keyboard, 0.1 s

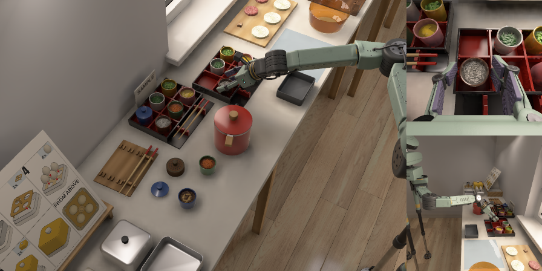R 89 1190 1161, -60 72 35, 51 0 86, 64. Base. Camera 1247, 0 79 61, 100 -1 0

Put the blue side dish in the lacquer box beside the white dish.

> r6 z5
